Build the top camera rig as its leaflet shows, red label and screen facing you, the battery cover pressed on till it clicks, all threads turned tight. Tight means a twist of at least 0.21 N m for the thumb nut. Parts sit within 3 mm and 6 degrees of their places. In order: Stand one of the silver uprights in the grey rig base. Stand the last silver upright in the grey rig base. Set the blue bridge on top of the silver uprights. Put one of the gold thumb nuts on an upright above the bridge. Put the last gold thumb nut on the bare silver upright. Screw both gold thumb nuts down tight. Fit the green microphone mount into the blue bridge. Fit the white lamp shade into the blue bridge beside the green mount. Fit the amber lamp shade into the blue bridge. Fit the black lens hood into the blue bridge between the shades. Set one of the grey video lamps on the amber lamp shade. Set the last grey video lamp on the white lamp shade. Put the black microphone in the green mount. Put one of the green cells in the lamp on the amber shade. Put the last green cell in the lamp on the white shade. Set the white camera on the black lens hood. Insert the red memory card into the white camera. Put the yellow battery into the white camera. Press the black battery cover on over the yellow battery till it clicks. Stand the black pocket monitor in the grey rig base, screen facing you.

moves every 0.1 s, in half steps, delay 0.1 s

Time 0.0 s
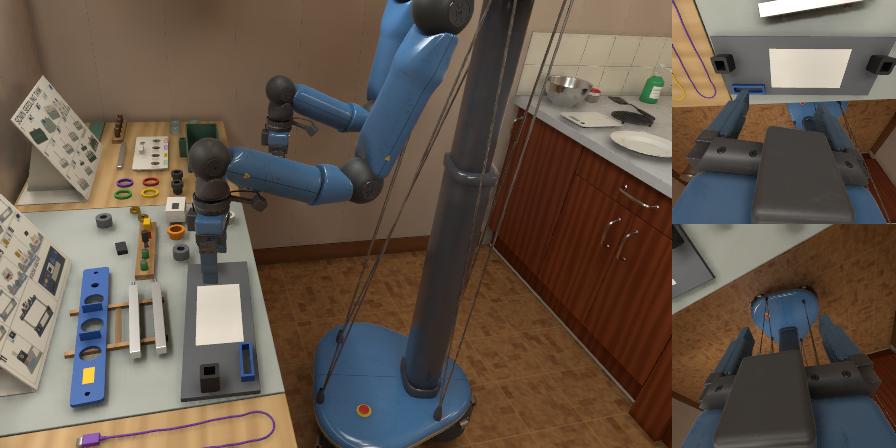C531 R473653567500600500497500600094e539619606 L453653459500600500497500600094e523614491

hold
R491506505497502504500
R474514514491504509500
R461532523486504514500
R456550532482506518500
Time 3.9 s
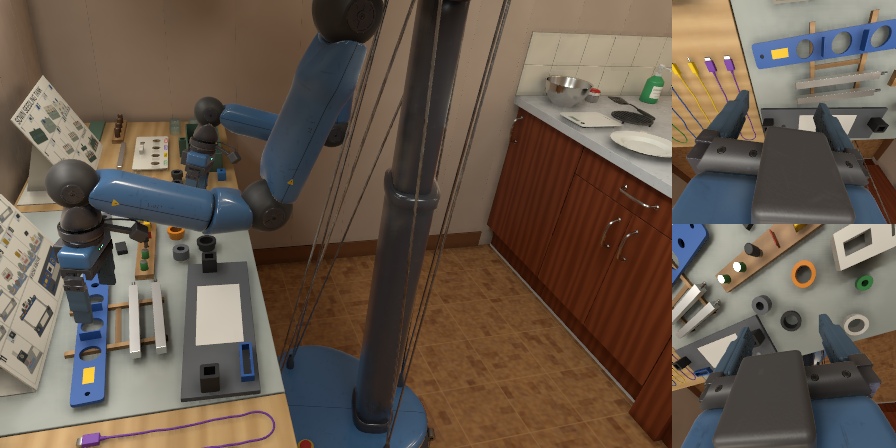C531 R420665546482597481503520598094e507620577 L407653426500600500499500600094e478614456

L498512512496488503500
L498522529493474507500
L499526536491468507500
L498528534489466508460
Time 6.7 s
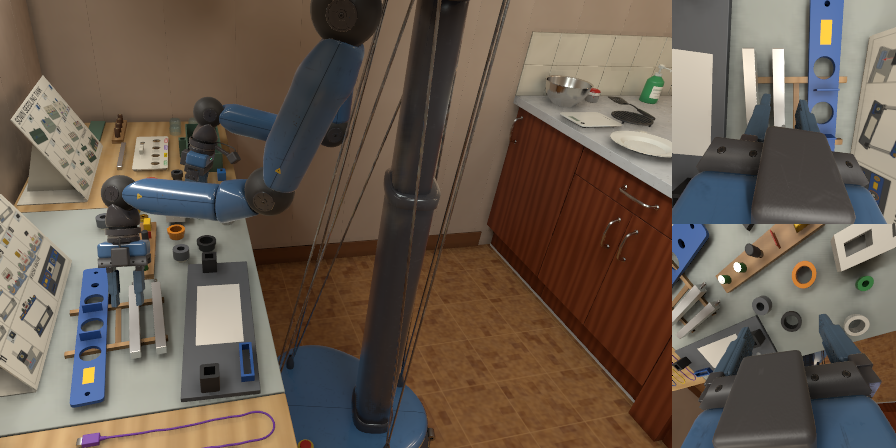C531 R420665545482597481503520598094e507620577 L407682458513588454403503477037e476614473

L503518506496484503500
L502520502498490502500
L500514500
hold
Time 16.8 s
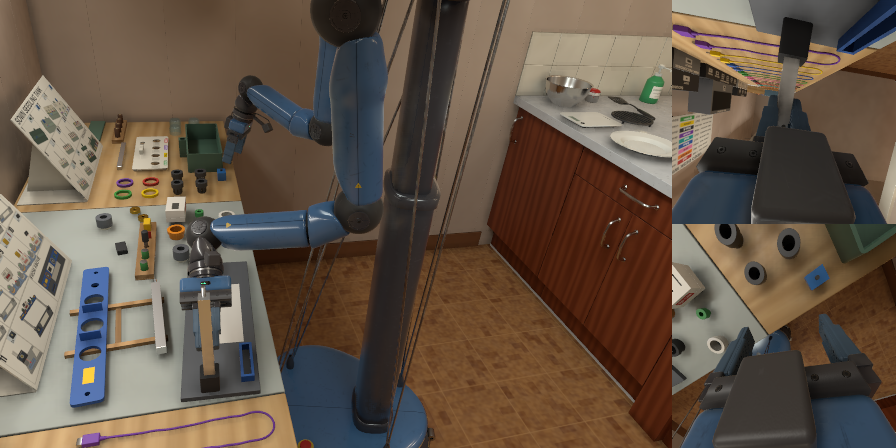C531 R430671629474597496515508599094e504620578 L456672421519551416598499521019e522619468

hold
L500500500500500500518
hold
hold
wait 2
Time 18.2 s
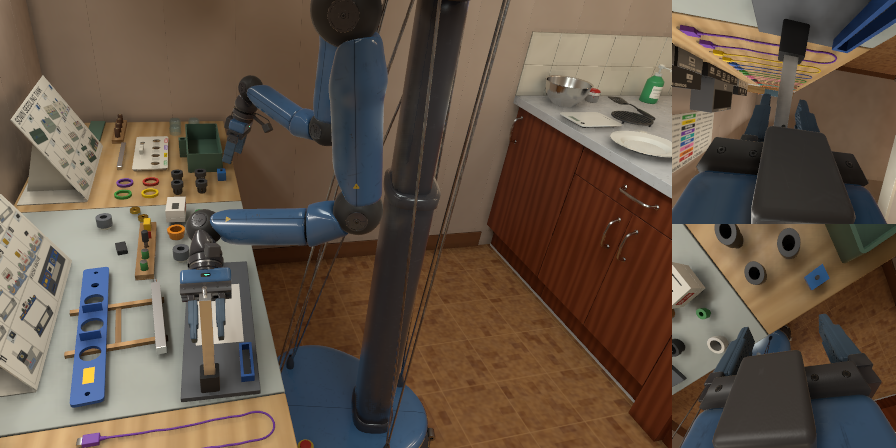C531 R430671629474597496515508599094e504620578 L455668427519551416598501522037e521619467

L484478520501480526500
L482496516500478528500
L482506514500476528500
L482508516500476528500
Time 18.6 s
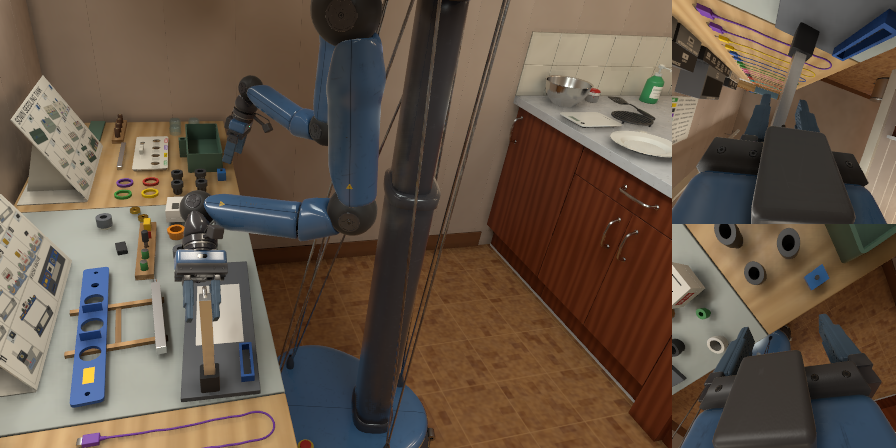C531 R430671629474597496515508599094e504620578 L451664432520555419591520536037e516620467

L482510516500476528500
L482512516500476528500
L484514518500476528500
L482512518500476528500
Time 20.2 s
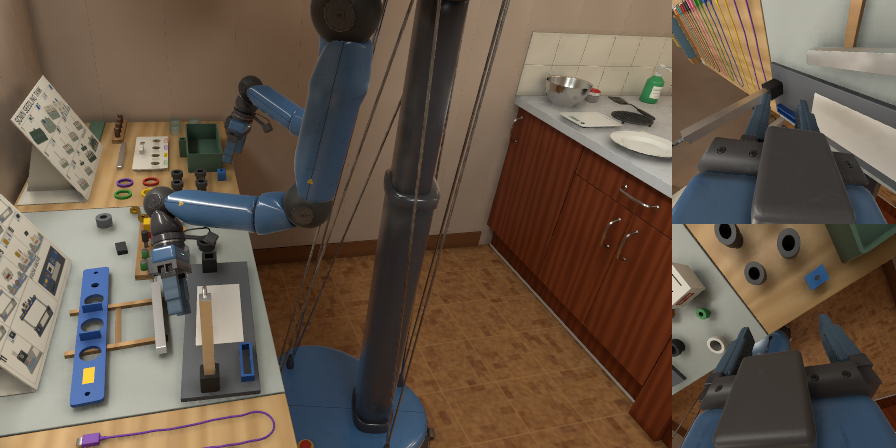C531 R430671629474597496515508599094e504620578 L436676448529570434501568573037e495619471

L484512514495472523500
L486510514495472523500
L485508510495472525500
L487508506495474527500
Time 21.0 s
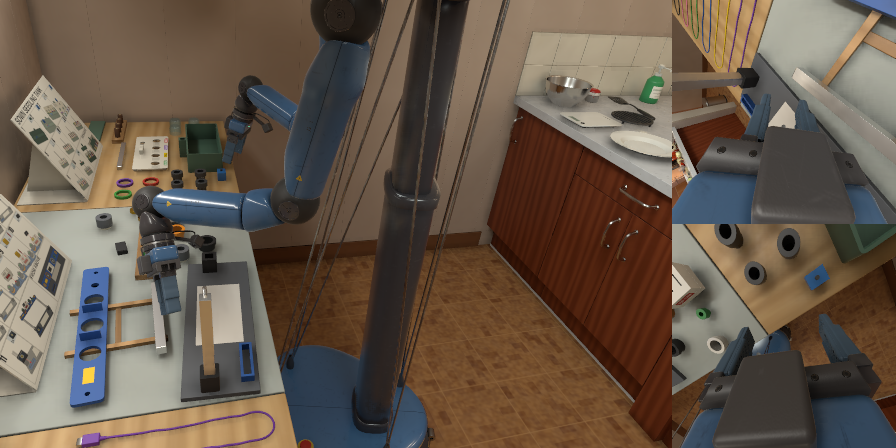C531 R430671629474597496515508599094e504620578 L430680452527576441447563557037e490619472

L489500508495474525500
L489500509495474525500
L489500509497472525500
L489500509497472525500
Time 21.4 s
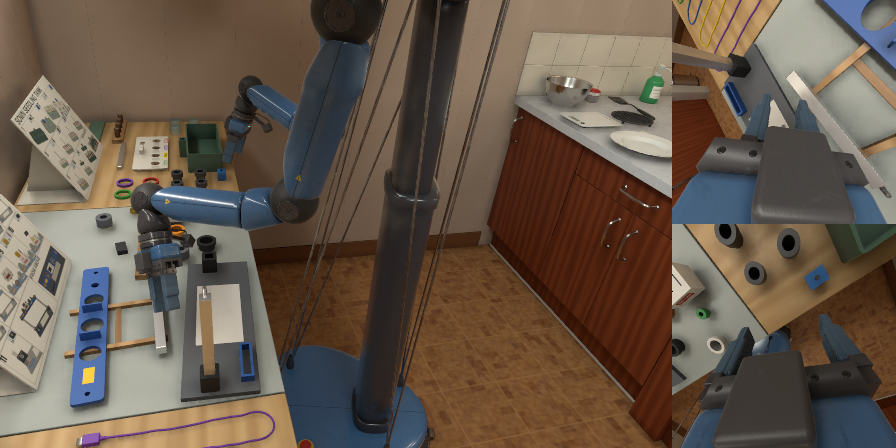C531 R430671629474597496515508599094e504620578 L427680454524579443426553541037e490618472

L489500511495472523500
L489500511495472523500
L489500511497472523500
L489500511497472523500
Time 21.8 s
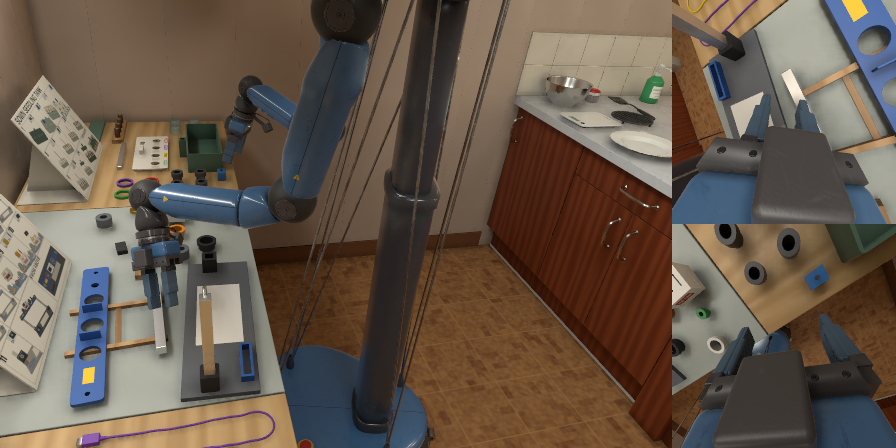C531 R430671629474597496515508599094e504620578 L425680456522581446411539522037e489618472

L489502511497470523500
L489502511497470523500
L489502511499470522500
L489504511499470522500
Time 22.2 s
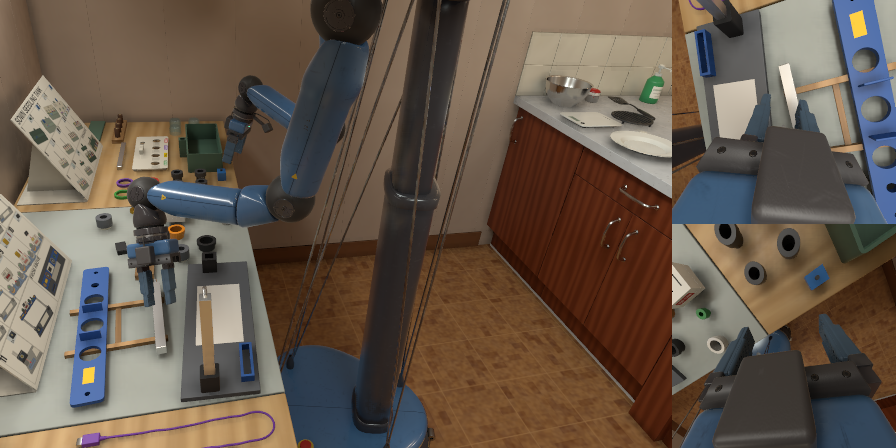C531 R430671629474597496515508599094e504620578 L422680459520583449403523500037e488618473

L489506511497470521500
L489508511499472520500
L489510511498474518500
L493514509498478514500
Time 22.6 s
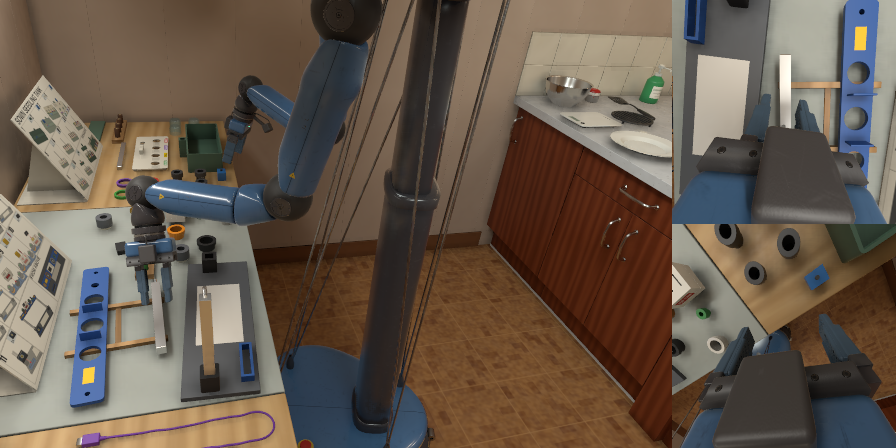C531 R430671629474597496515508599094e504620578 L420682461518586452403507477037e486618473

L495518507499484510500
L497520504501490508500
L498512502
hold
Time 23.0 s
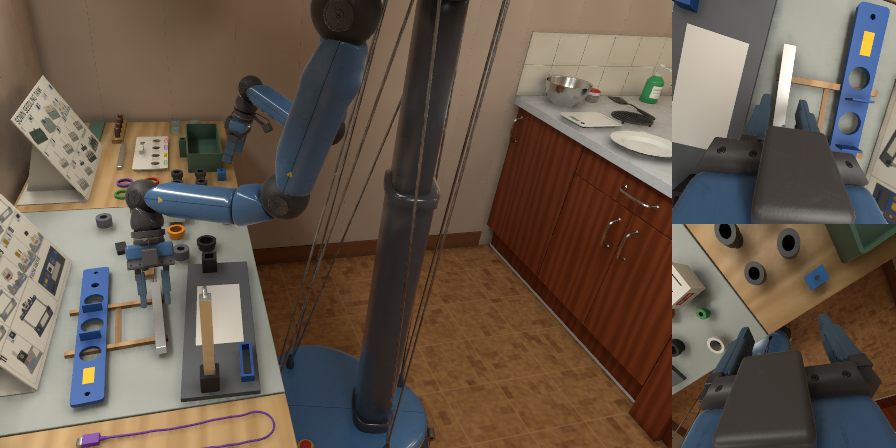C531 R430671629474597496515508599094e504620578 L419686463517587453406500467037e485617473

L500500500500500500500
hold
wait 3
L502520500
L504540499500498500500
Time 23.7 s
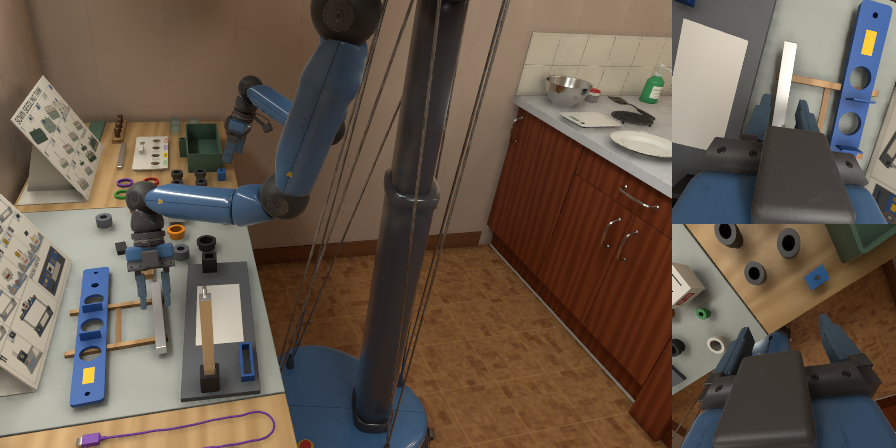C531 R430671629474597496515508599094e504620578 L419688463517587453406500467037e485617474

L502544500
L500538502
L500522502
hold
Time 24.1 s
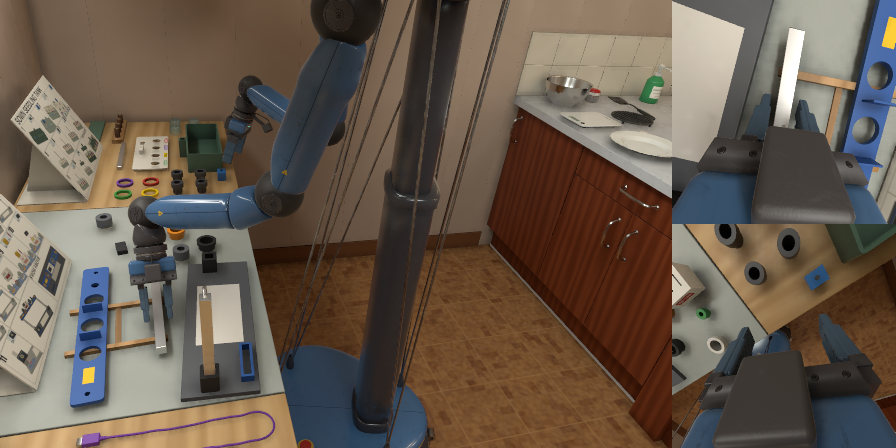C531 R430671629474597496515508599094e504620578 L419696463517587453406500466037e482616474

hold
L502498500500500500463
hold
hold
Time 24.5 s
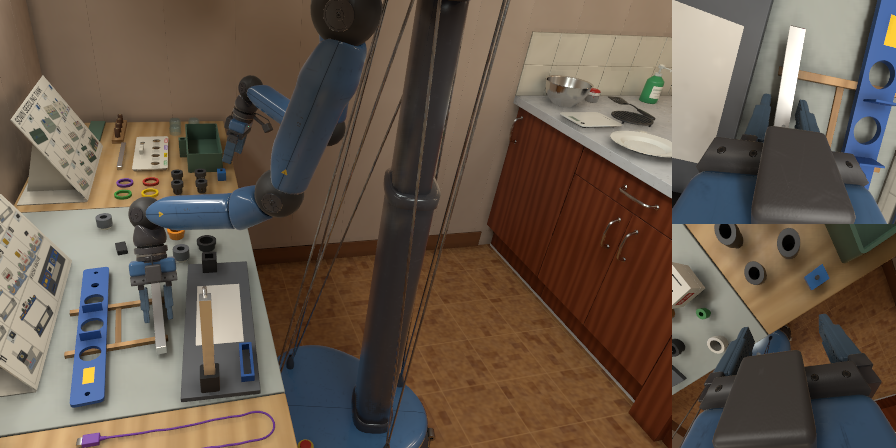C531 R430671629474597496515508599094e504620578 L419696463517587453406500466030e482617474

hold
hold
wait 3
L501472504502500500500
L503446510508500501500
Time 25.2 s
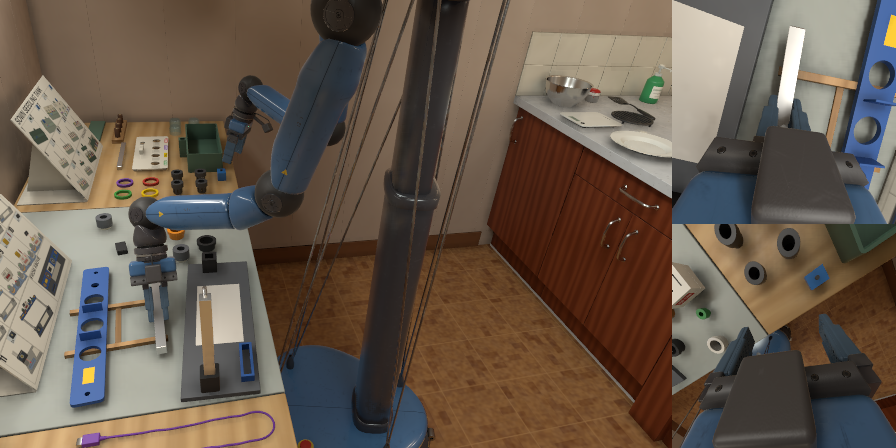C531 R430671629474597496515508599094e504620578 L419695463517587453406500466019e483617474

L509444525519500504500
L517454540529500506500
L519464550535500507500
L517472552537500507500
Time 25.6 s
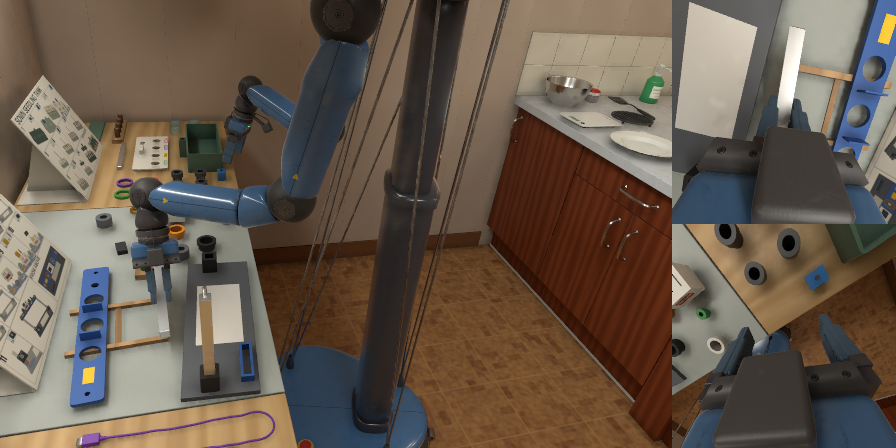C531 R430671629474597496515508599094e504620578 L422684470513594469406502466019e493619472

L515476553537502507500
L515476553535504507500
L515472551536504509500
L517470550538504509500
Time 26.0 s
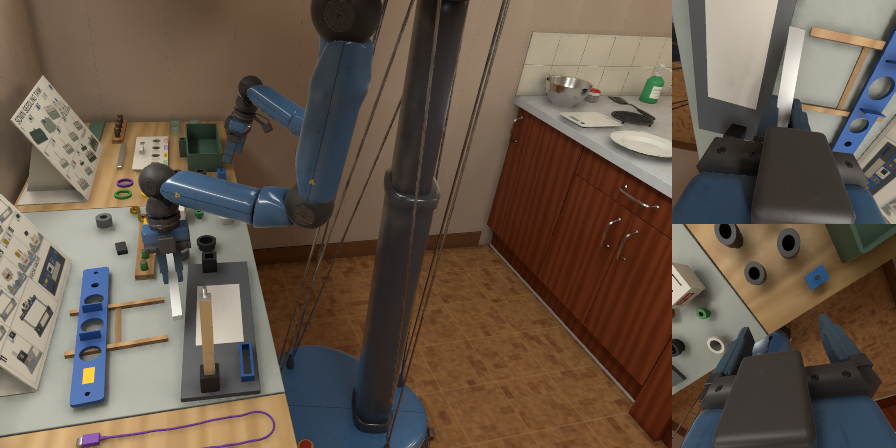C531 R430671629474597496515508599094e504620578 L425678481507600495405505469019e501620470

L516466548538504509500
L514464547536504509500
L514464543536502511500
L513466537536502511500
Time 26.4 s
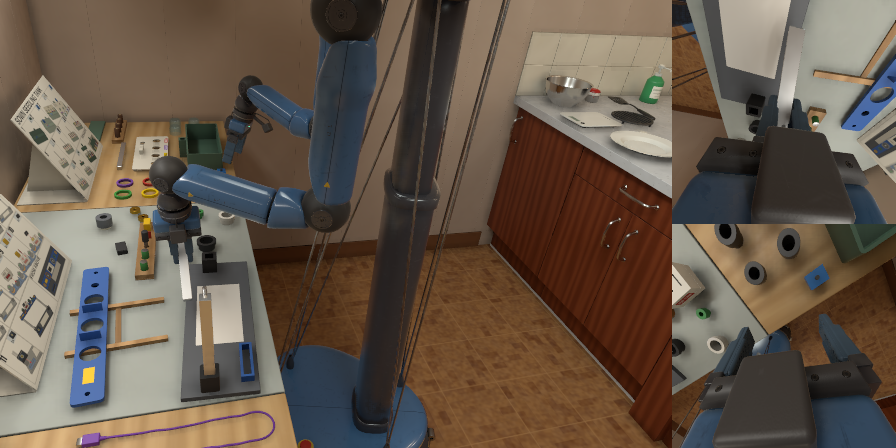C531 R430671629474597496515508599094e504620578 L428671492499597522404505474019e509620468

L510470531536502509500
L510478527536500509500
L510484529538500509500
L511486535538502509500
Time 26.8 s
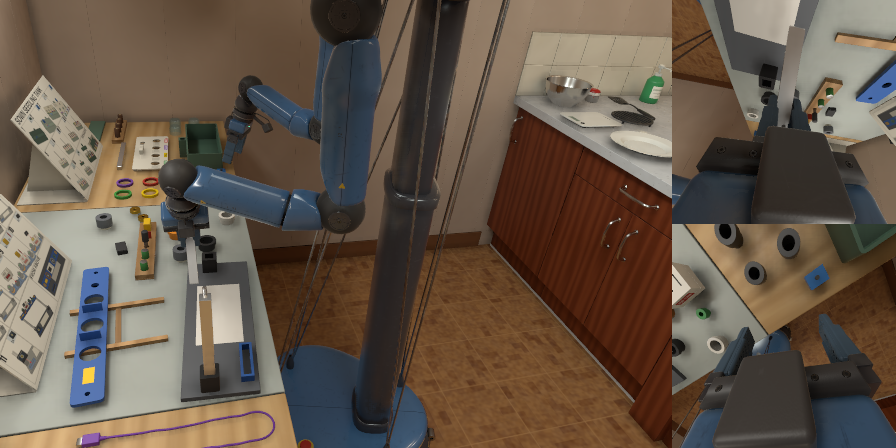C531 R430671629474597496515508599094e504620578 L431665499492587548403505476019e516620468

L513484539536504511500
L513478541536502511500
L513476541536502509500
L513476539534502510500
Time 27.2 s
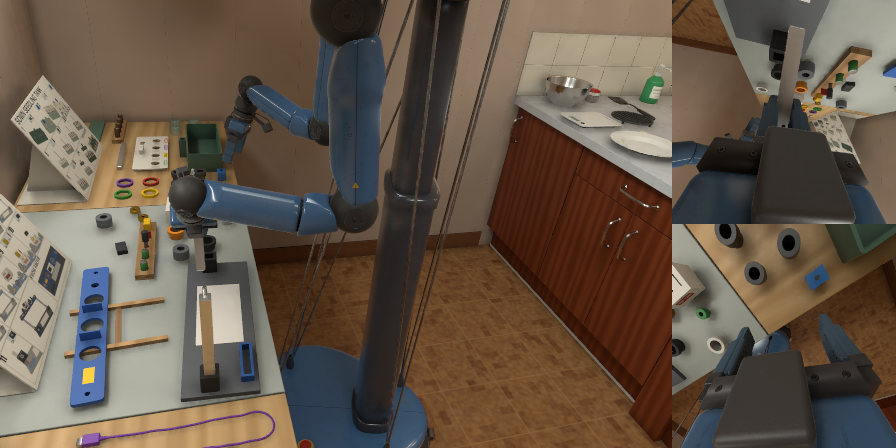C531 R430671629474597496515508599094e504620578 L433661508487570570402503479019e521619469

L510482531530500510500
L507490523525498509500
L506504517517498506500
L503514510511498505500
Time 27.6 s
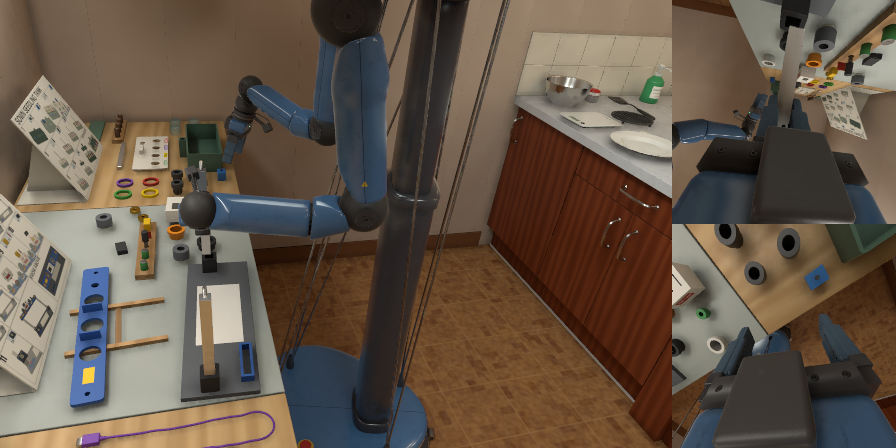C531 R430671629474597496515508599094e504620578 L435658514482553583402501479019e525618470

L501512504
hold
L500500500
hold
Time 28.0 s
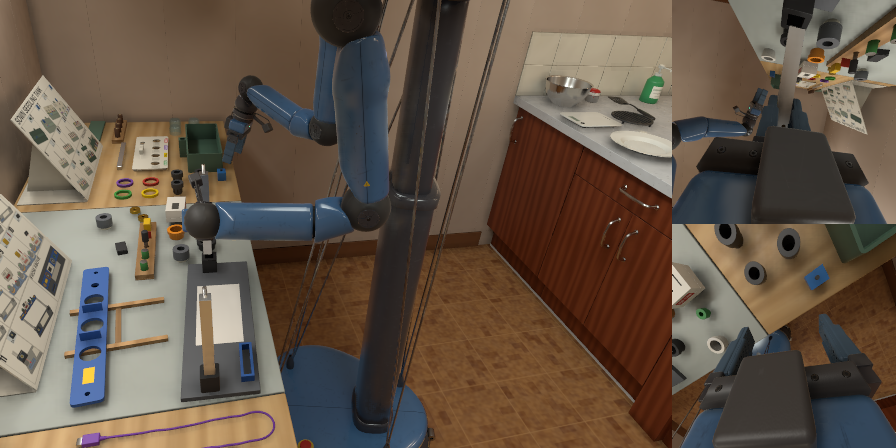C531 R430671629474597496515508599094e504620578 L435660515481550584402500478019e525618470

hold
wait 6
L504504501502502500500
L506510503
L504510501
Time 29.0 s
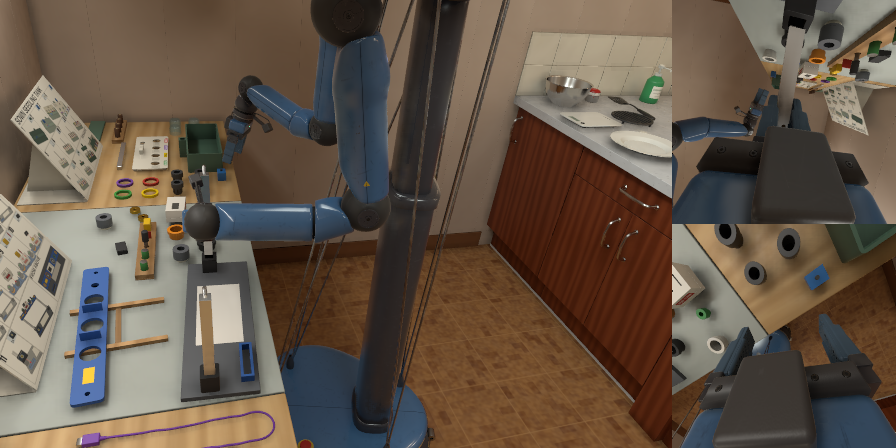C531 R430671629474597496515508599094e504620578 L436661515482549585402500479019e525618470

L502510500
L500512500
L500512500
hold
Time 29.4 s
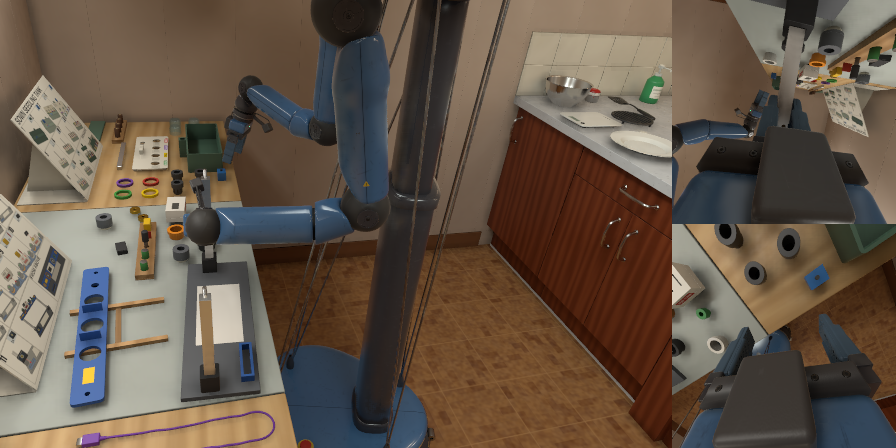C531 R430671629474597496515508599094e504620578 L436663515482550585402500479019e525618470

L500502500
hold
hold
L500512500
L500524500
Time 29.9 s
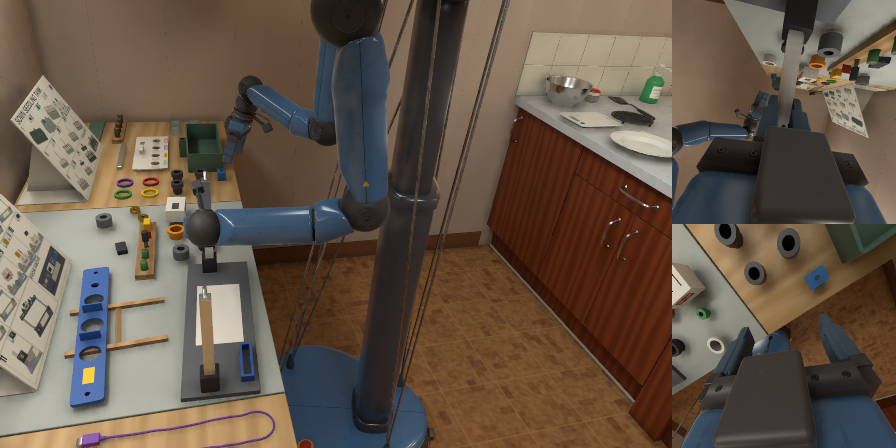C531 R430671629474597496515508599094e504620578 L436664515482550585402500479019e525618470

L500528500
L500528500
L500524500
L500518500
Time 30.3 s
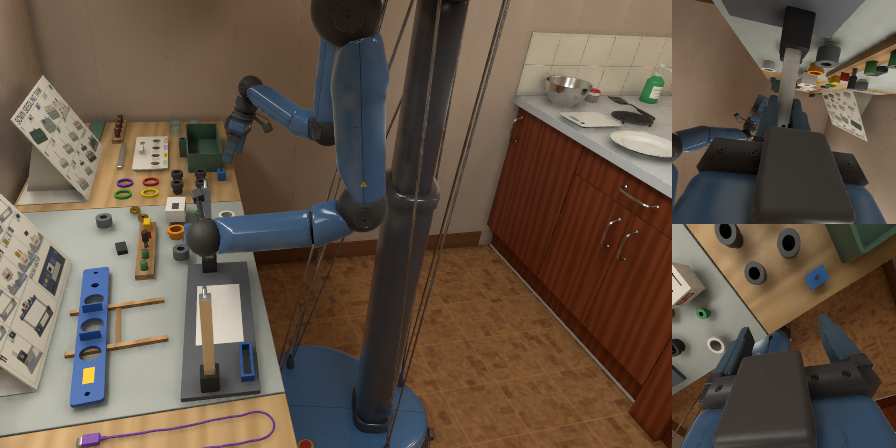C531 R430671629474597496515508599094e504620578 L436671515482549585402500479019e523619469

L500510500
hold
hold
L502500500500500500518
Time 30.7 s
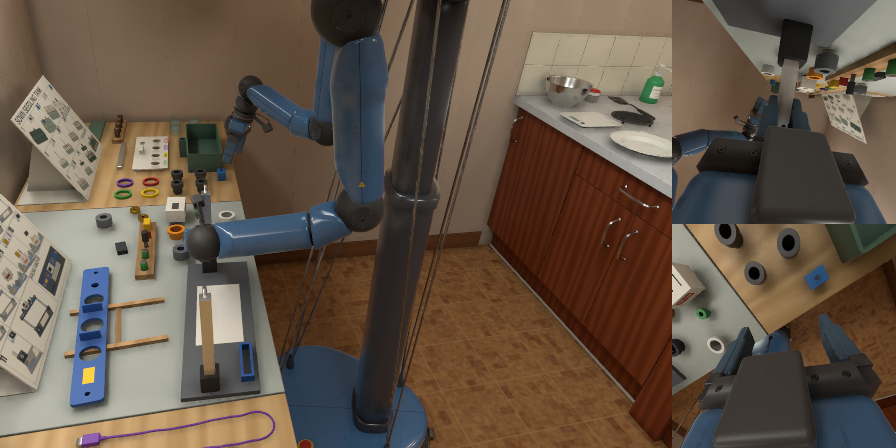C531 R430671629474597496515508599094e504620578 L436673515482549585402500479019e522619469

hold
hold
hold
hold
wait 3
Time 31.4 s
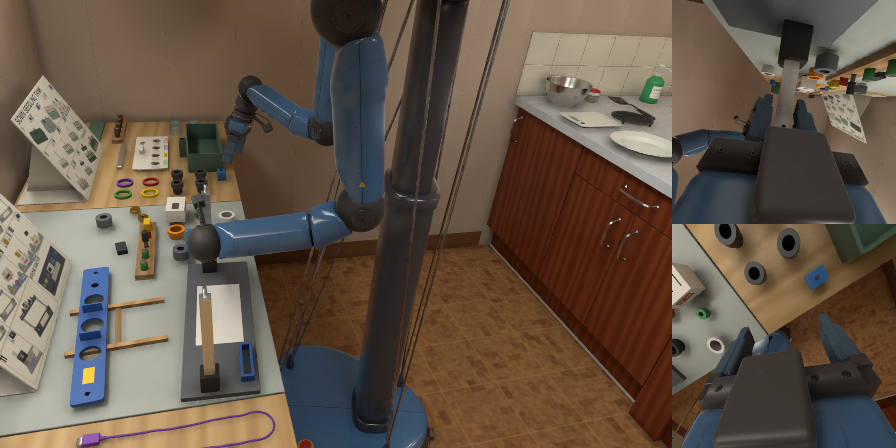C531 R430671629474597496515508599094e504620578 L436673515482549585402500479037e523619469

hold
hold
L505484475
L506468451498500500500
L491468443490500497500
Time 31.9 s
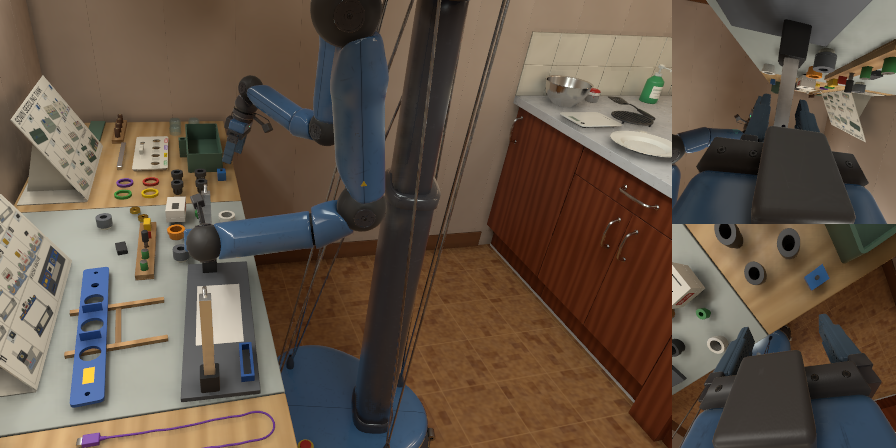C531 R430671629474597496515508599094e504620578 L437669510482550585402500479037e524619471

L470480441479500495539
L453508434471498494500
L444536425464496491500
L443548419462496489500
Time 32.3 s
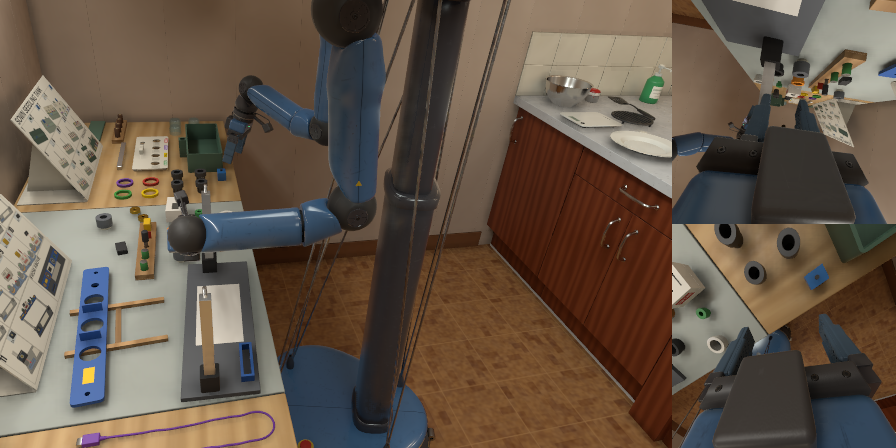C531 R430671629474597496515508599094e504620578 L428671495484567573403501477047e515620470

L442548415464496491500
L444546412464496491500
L446542412462494489500
L442534415462494489500
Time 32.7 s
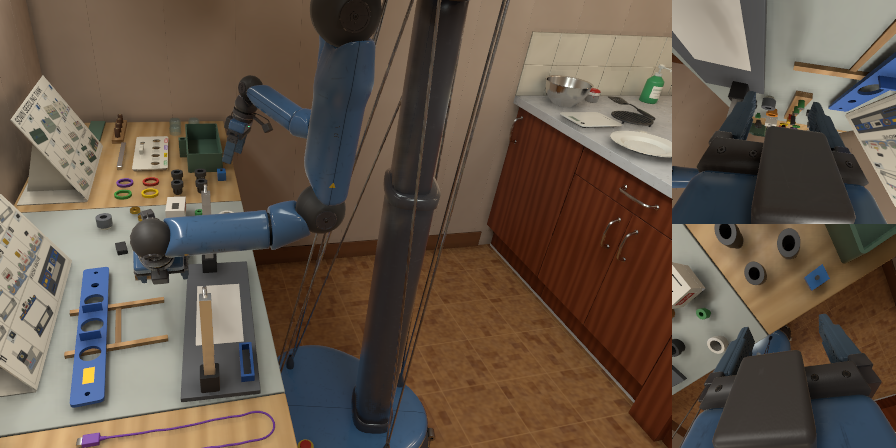C531 R430671629474597496515508599094e504620578 L416681476488585552403502474076e500620467

L438526423464494489500
L425516447464494491500
L415508469462494491500
L420502472462496491500
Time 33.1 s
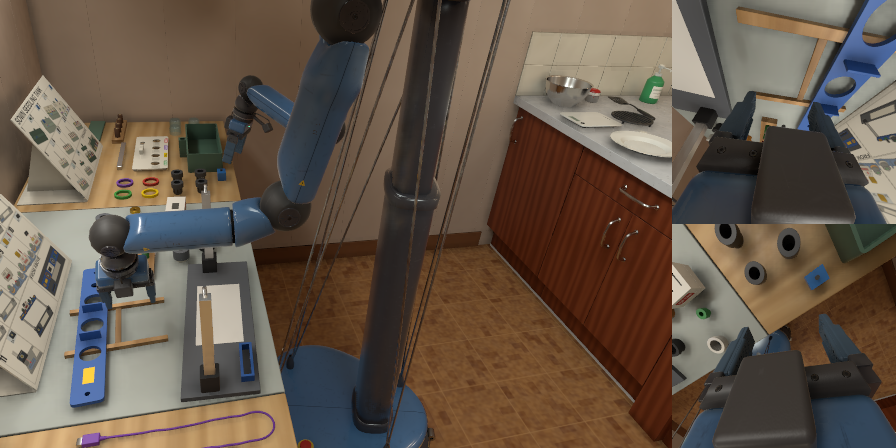C531 R430671629474597496515508599094e504620578 L400685464494596527405502469076e481616463

L431498469465496493500
L446502469469496494500
L458510471475498495500
L473520479483500496500
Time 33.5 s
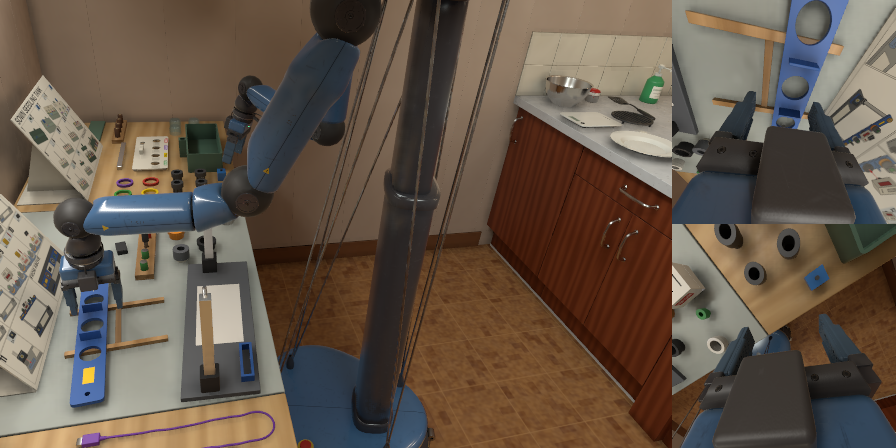C531 R430671629474597496515508599094e504620578 L387686457499600504406501467076e465610464

L486524488492500499500
L495516495496500501500
hold
hold
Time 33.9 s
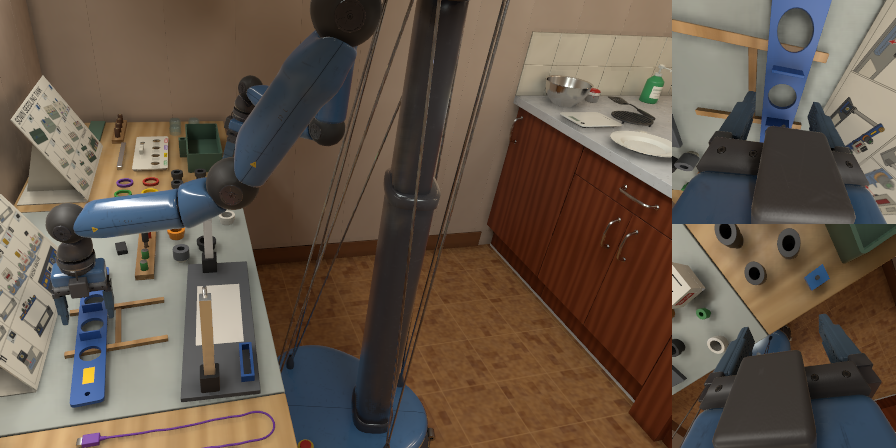C531 R430671629474597496515508599094e504620578 L385690455500600500406500466076e462608464

hold
hold
hold
hold
L502518500
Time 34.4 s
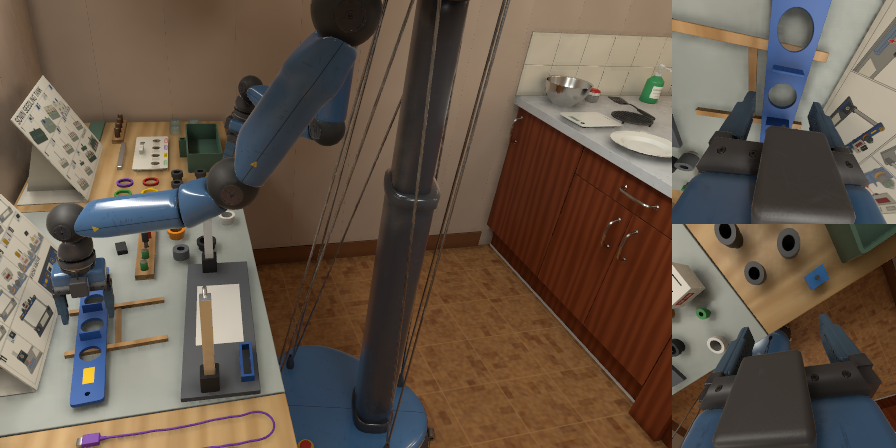C531 R430671629474597496515508599094e504620578 L385690455500600500406500467076e462608464

L504532501
L504532501
L502526500
L500516500
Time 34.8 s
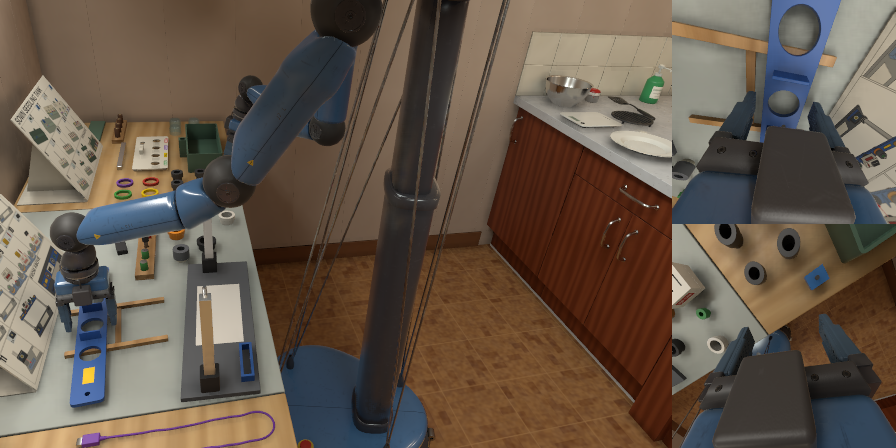C531 R430671629474597496515508599094e504620578 L386697456500600500406500467076e459606463

L500504500
hold
L502498500500500500460
L500498500500500500460
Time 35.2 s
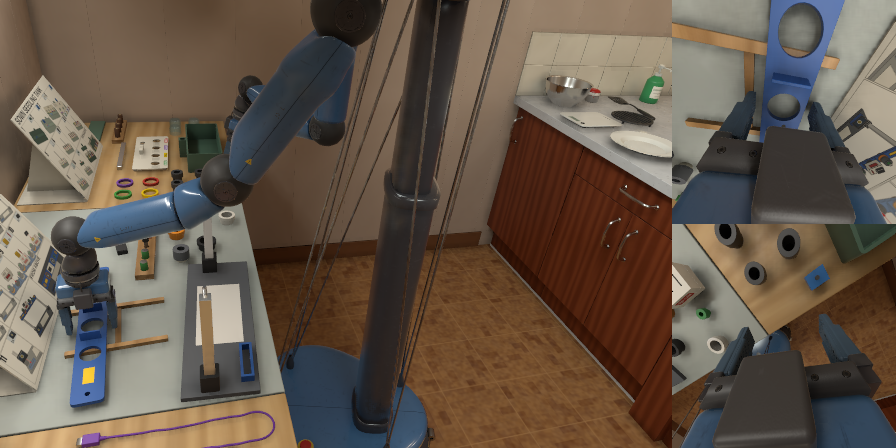C531 R430671629474597496515508599094e504620578 L386697456500600500406500467076e459606463

L500500500500500500460
hold
L500500500500500500460
L500500500500500500490
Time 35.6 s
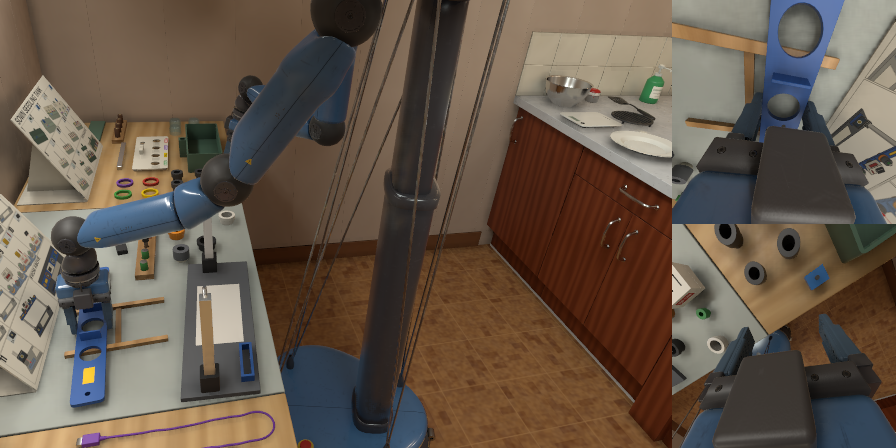C531 R430671629474597496515508599094e504620578 L386697456500600500406500466058e459606463

L500500500500500500490
L500500500500500500490
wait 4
L501472506
L502444516500504498500
L501430542500510498500
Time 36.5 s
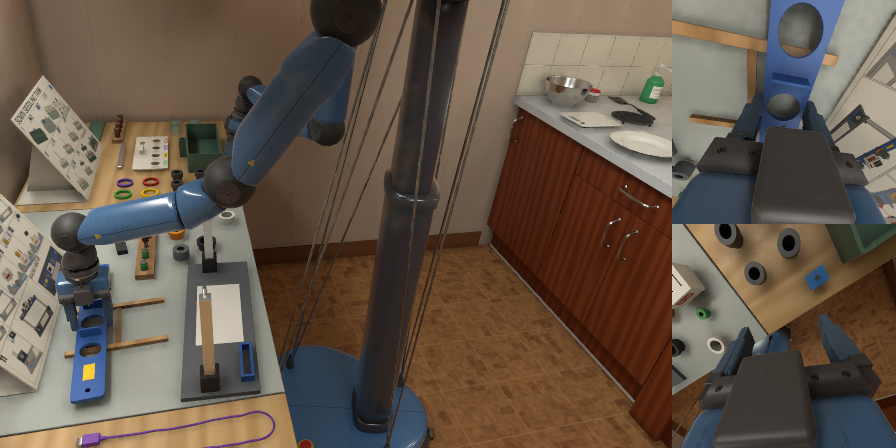C531 R430671629474597496515508599094e504620578 L386692457500600500405500468058e462608464

L505426568502516498500
L509430584502520498500
L509436588501524496500
L510440590501524496500
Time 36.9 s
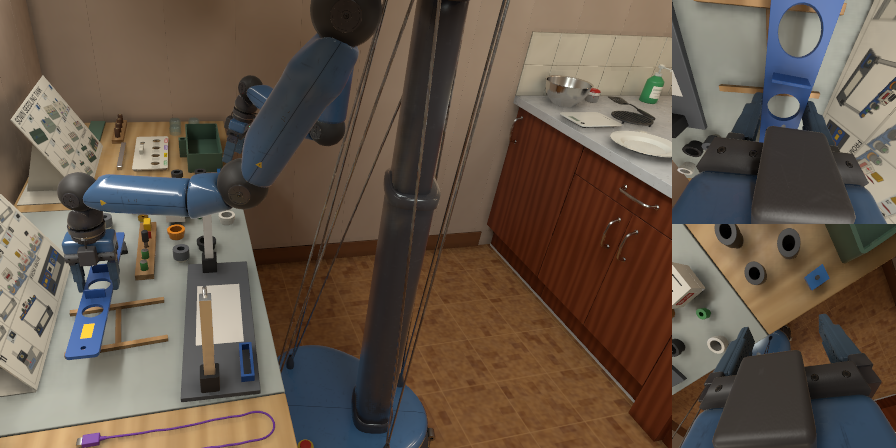C531 R430671629474597496515508599094e504620578 L388677474502600500402502482058e466610470

L508438590502524498500
L510440590500526500500
L510440590500526500500
L510440591502526502500
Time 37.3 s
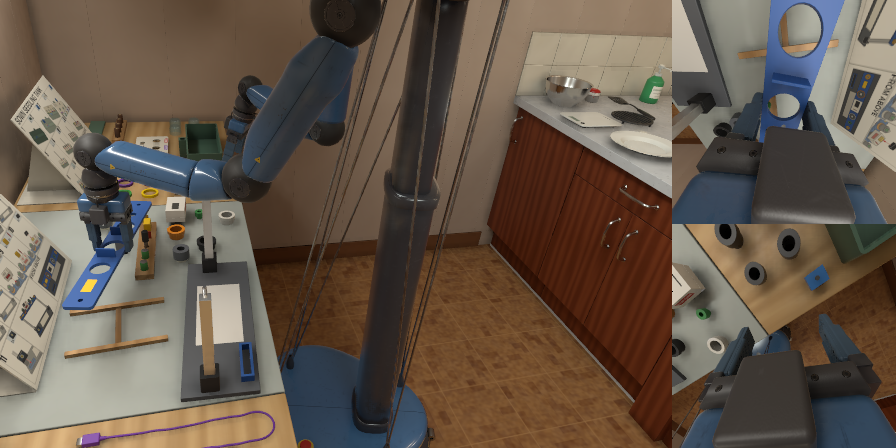C531 R430671629474597496515508599094e504620578 L390665493503600499400503501058e466610477

L510440591502528502500
L508440590500528502500
L503438588501526504500
L501436589503526506500
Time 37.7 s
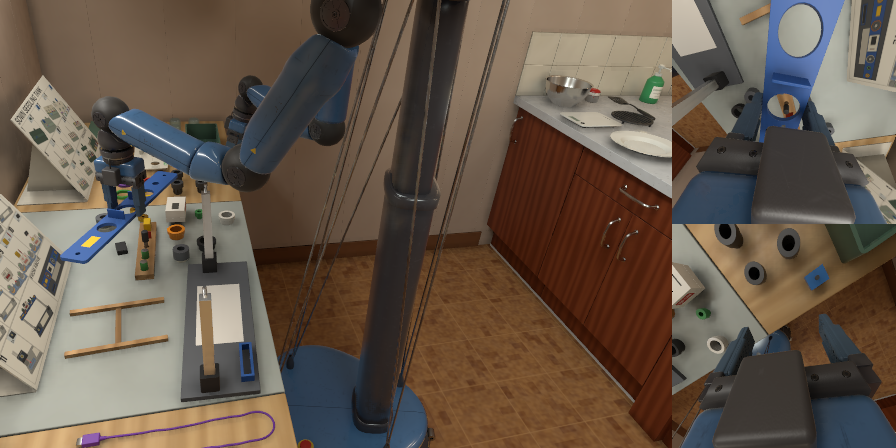C531 R430671629474597496515508599094e504620578 L391652513501600499402501522058e464608485

L499438589503526506500
L497436587503526506500
L493434586503526508500
L491436582503524508500
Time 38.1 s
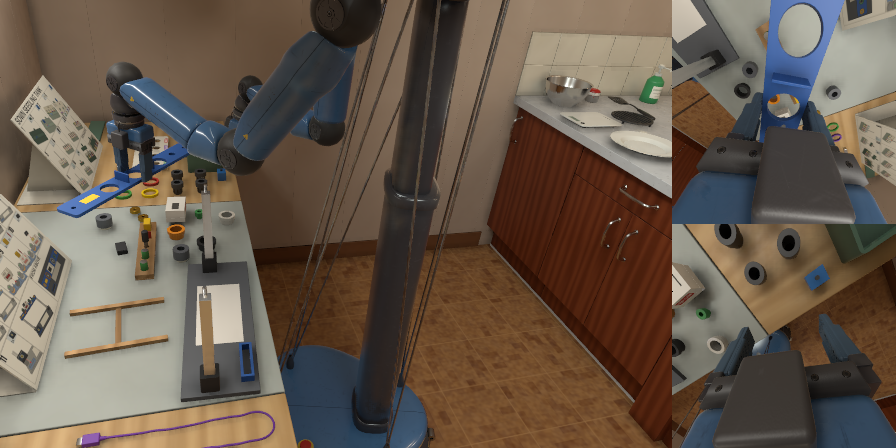C531 R430671629474597496515508599094e504620578 L390638532496600501409496541058e460603495

L489440574503520508500
L489450558503516508500
L491462541503512506500
L497478521
